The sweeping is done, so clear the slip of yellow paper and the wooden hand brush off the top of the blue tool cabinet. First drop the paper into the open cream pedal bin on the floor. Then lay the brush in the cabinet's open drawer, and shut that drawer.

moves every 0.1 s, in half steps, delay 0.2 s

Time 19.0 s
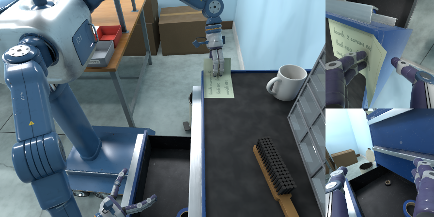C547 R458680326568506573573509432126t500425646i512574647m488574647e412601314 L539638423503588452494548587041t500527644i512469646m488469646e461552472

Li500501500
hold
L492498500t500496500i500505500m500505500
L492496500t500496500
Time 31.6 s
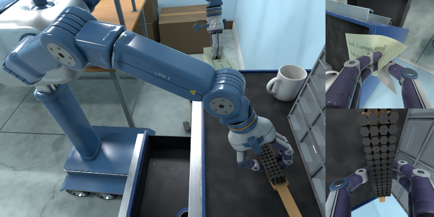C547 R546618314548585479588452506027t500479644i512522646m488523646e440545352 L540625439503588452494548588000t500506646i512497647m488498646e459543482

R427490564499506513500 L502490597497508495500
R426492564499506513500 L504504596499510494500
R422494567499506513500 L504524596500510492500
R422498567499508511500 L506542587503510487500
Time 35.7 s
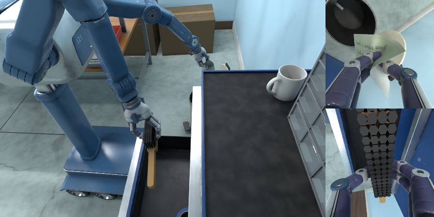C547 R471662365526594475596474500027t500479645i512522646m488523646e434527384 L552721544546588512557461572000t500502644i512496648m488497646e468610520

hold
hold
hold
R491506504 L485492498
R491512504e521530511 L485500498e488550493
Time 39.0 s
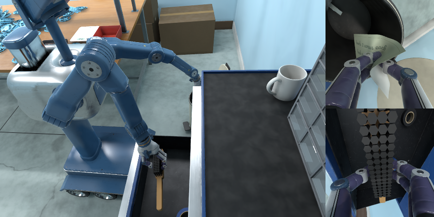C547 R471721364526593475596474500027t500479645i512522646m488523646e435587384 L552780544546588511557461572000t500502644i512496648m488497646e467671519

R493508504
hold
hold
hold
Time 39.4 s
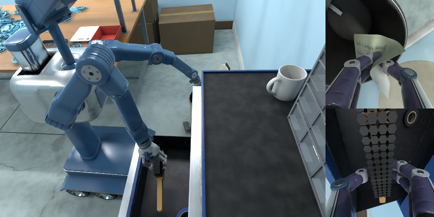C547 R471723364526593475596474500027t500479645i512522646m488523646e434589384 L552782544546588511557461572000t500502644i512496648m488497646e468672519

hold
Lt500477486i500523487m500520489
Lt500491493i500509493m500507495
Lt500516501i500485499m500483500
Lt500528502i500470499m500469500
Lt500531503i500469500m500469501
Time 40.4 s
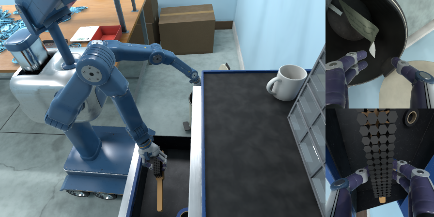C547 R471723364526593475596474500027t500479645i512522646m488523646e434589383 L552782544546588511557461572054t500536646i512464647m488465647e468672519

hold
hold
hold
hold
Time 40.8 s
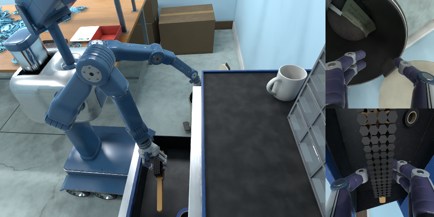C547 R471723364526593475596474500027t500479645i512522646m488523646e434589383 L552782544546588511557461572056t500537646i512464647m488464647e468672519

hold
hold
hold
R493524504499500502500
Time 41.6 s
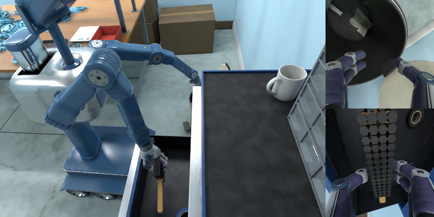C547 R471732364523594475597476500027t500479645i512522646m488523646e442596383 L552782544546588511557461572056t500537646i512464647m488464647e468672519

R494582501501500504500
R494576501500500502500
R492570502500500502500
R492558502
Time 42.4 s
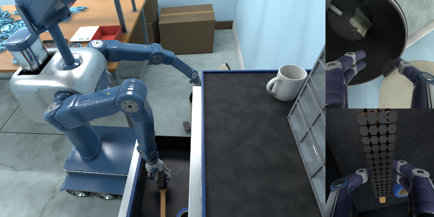C547 R471761364518595475598481500027t500479645i512522646m488523646e456624381 L552782544546588511557461572056t500537646i512464647m488464647e468672519

hold
hold
hold
R494500501
R494504501
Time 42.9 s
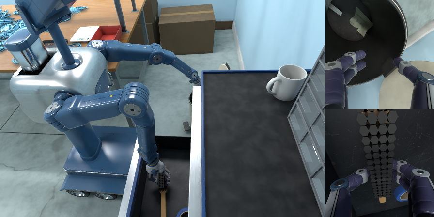C547 R471763364519595475598481500027t500479645i512522646m488523646e457626380 L552782544546588511557461572056t500537646i512464647m488464647e468672519

R496506501
R496506499
R494508500
R496498501
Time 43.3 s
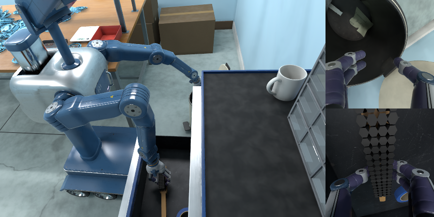C547 R471764364519595475598481500027t500479645i512522646m488523646e457627380 L552782544546588511557461572056t500537646i512464647m488464647e468672519

R494496501
hold
hold
hold
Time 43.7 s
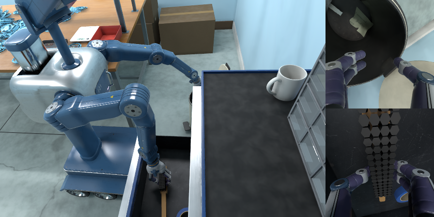C547 R471764365519595475598481500027t500479644i512523646m488524646e457627380 L552782544546588511557461572056t500537646i512464647m488464647e468672519

hold
Rt500514495m500489497
R494498500t500507498i500493498m500495499
Rt500499500i500501500m500501500
Rt500498500i500502500m500503500
Rt500496500i500504500m500504500
Rt500487500i500512500m500511500
Rt500486500i500513500m500511500
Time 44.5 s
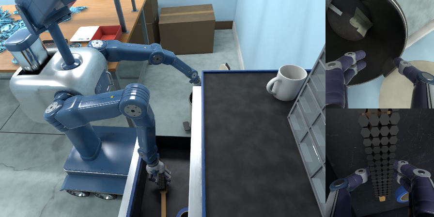C547 R471764364519595475598481500031t500477645i512525646m488526647e457627380 L552782544546588511557461572056t500537646i512464647m488464647e468672519

Rt500490500i500508500m500507500
hold
hold
hold
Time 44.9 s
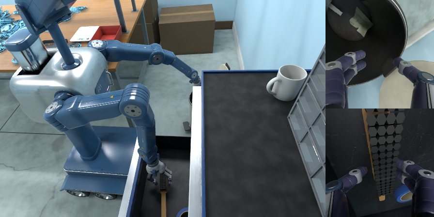C547 R471764364519595475598481500054t500464645i512536647m488535647e457627380 L552782544546588511557461572056t500537646i512464647m488464647e468672519

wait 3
L487490499
R494492500e504508499 L487484499e490528494
R494480500e504496499 L487474499e488518495
R494468501e504484499 L487462499e488506493
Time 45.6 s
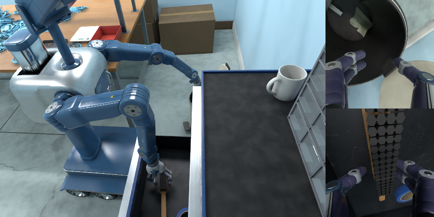C547 R471764364519595475598481500054t500464645i512536647m488535647e457626380 L552782544546588511557461572056t500537646i512464647m488464647e468671519

R496458501e504474501 L485450500e490492494
R496450499e502466500 L485442500e493480496
R494448500e502464500 L487440499e495480495
R494454501e502468500 L487446499e492490494
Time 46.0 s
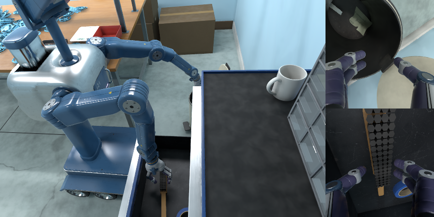C547 R471756364519595475598481500054t500464645i512536647m488535647e457618380 L552774544546588512557461572056t500537646i512464647m488464647e468661520

R494458501e504472501 L488452501e490498492
R494456500e504472499 L488452501e490498492
R494458500e504474499 L487452499e490498492
R494456500e504472499 L489450499e490496492
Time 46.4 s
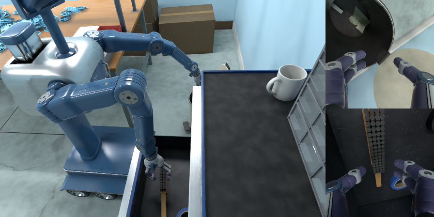C547 R471747364519595475598481500054t500464645i512536647m488535647e457608380 L552764544546588512557461572056t500537646i512464647m488464647e469651520

R494460501e504476501 L487454499e490500492
R494460501e504476501 L488454501e490502492
R494458500e504474499 L490452501e490500492
R494460500e504474499 L488452501e490500492
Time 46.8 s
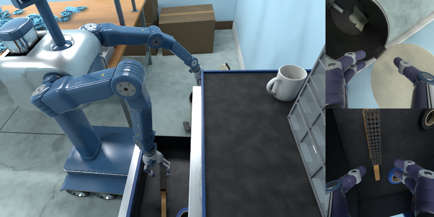C547 R471738364519595475598481500054t500464645i512536647m488535647e457599381 L551755544546588512557461572056t500537646i512464647m488464647e469642520

R492460500e504476501 L487452499e490500492
R494460501e504476501 L489454499e490502492
R494462501e504478501 L487456499e490506492
R494460500e506476499 L488454501e487506491
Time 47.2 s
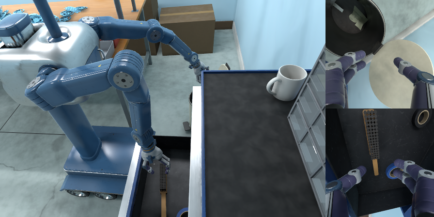C547 R471729364519595475598481500054t500464645i512536647m488535647e457591381 L552746544546588512557461572056t500537646i512464647m488464647e469633520

R494466500498500500500e508480498 L488458501e483514490
R494474500e508490498 L487468499e483526490
L487480499e485534491
L485490500
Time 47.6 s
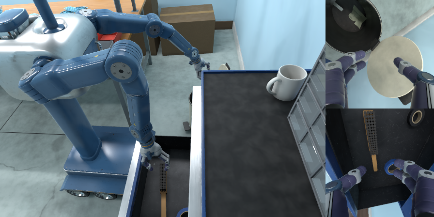C547 R471721364518595475598481500054t500464645i512536647m488535647e457584381 L552739544546588512557461572056t500537646i512464647m488464647e468627519

R494498500500500500500
hold
hold
R471498501
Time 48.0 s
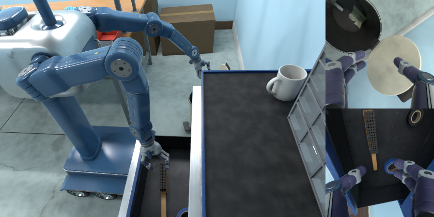C547 R471721364518595475598481500054t500464645i512536647m488535647e457583380 L552738544546588512557461572056t500537646i512464647m488464647e468627520

R447498503504502499500
R422500503505504497500
R406502503505504497500
R399504509507504496500
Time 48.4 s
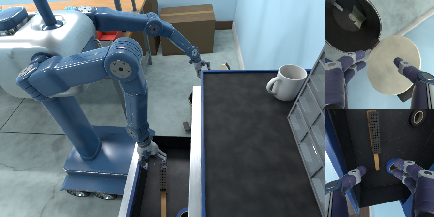C547 R464721365519595477598480498054t500464645i512536647m488535647e457584377 L552738544546588512557461572056t500537646i512464647m488464647e468627520

R398504513511506493500
R399510515511506493500
R397516518513506493500
R405526518513506493500
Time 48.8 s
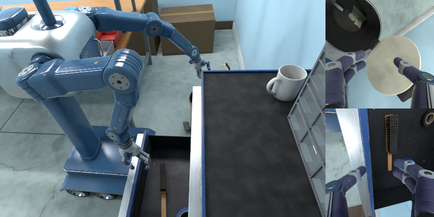C547 R443721367522596482597477493054t500464645i512536647m488535647e457593367 L552738544546588512557461572056t500537646i512464647m488464647e468627520

R409534517512508491500
R419540514510508491500
R433542511511506493500
R456546505509504496500
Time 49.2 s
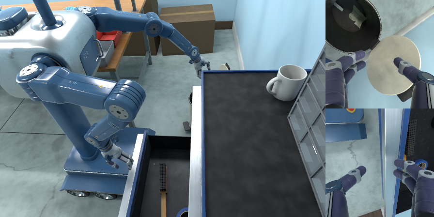C547 R424728371527596489595472486054t500464645i512536647m488535647e454615358 L552738544546588512557461572056t500537646i512464647m488464647e468627520

R482546501505504497500
R516530498503502497500
R544512495501500496500
R564502492499500496500
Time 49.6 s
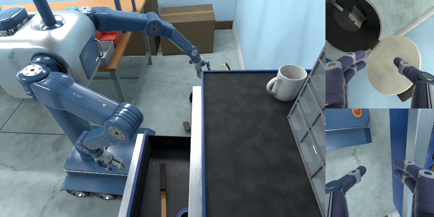C547 R417737372530595493593470481054t500464645i512536647m488535647e451626357 L552738544546588512557461572056t500537646i512464647m488464647e468627520

R572500490499500496500
R582504490499500494500
R584502489499500494500i500506501m500503500
R580502490499500494500i500507501m500503500
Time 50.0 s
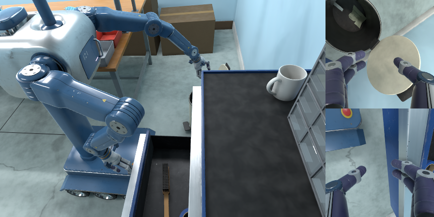C547 R430738370533594493592466481051t500464645i512531646m488533647e454618359 L552738544546588512557461572056t500537646i512464647m488464647e468627520

R580502488499500494500m500501500
R578500489499500496500i500507501
R578500489499500496500
R580500490499500494500i500507501
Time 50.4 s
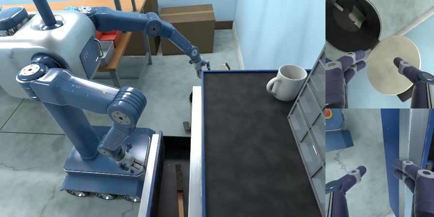C547 R447739368537593492591462481053t500464645i512533647m488535647e456611362 L552738544546588512557461572056t500537646i512464647m488464647e468627520

R582500490499500494500i500507500
R580500488499500494500i500508500
R580500488499500494500
R580498490499500494500
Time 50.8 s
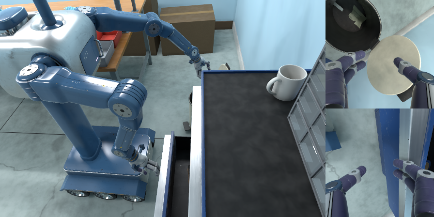C547 R464739366540591492589459482054t500464645i512534647m488535647e457607365 L552738544546588512557461572056t500537646i512464647m488464647e468627520

R580498490499500494500i500508500
R576498489499500494500
R570498491499500494500
R558498494
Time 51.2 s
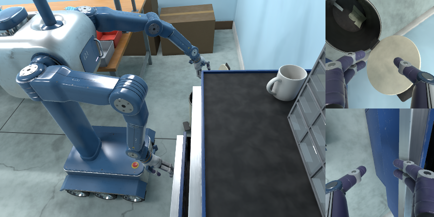C547 R481739364544589491588455482054t500464645i512534646m488535647e458606367 L552738544546588512557461572056t500537646i512464647m488464647e468627520

R546496495499500496500
R534496496499500496500
R524498496i500505501
R514498498
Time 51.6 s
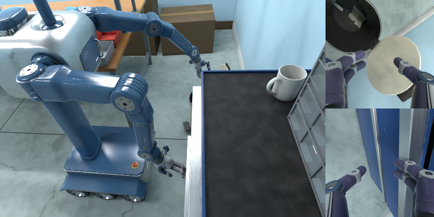C547 R492739362546588490586453483055t500464645i512537646m488535647e458606369 L552738544546588512557461572056t500537646i512464647m488464647e468627520

Ri500503501
Ri500496500
Ri500495499
Ri500495499
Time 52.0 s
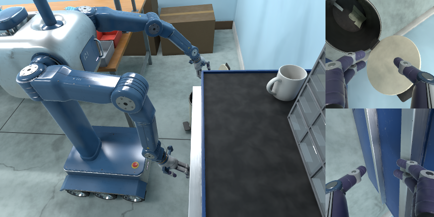C547 R495739362547588490586452483057t500464645i512541647m488535647e458606369 L552738544546588512557461572056t500537646i512464647m488464647e468627520

hold
R484494500t500487501i500511500m500513500
R462488504
R438478507t500489500
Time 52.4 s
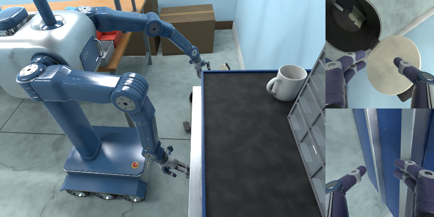C547 R495739362547588490586452483055t500464645i512537647m488536647e458606369 L552738544546588512557461572056t500537646i512464647m488464647e468627520

R422472509
R418472509
R422472509
R434474508
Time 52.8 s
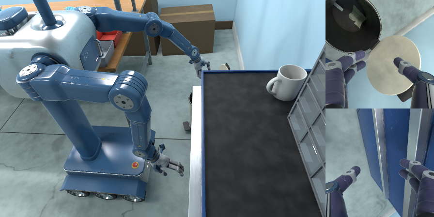C547 R482735364547588490586452483079t500451645i512547647m488548647e457602366 L552738544546588512557461572056t500537646i512464647m488464647e468627520

R444480508
R462486505
R482494502
R494498500
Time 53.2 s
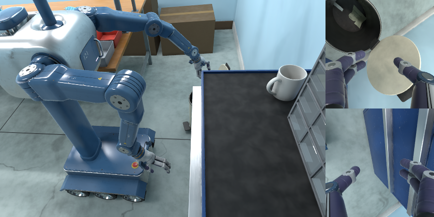C547 R469730365547588490586452483080t500451645i512548647m488548647e457600364 L552738544546588512557461572056t500537646i512464647m488464647e468627520

hold
hold
hold
hold
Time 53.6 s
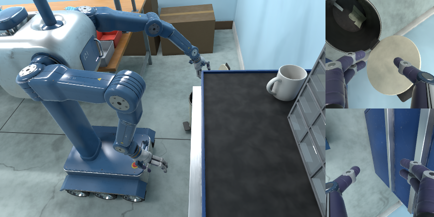C547 R468729365547588490586452483080t500451645i512548647m488548647e457600363 L552738544546588512557461572056t500537646i512464647m488464647e468627520

hold
hold
hold
hold
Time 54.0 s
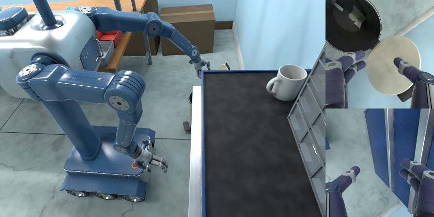C547 R468729365547588490586452483080t500451645i512548647m488548647e457600363 L552738544546588512557461572056t500537646i512464647m488464647e468627520

hold
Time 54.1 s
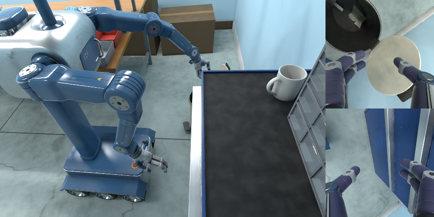C547 R468729365547588490586452483080t500451645i512548647m488548647e457600363 L552738544546588512557461572056t500537646i512464647m488464647e468627520

hold
hold
hold
hold
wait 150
done
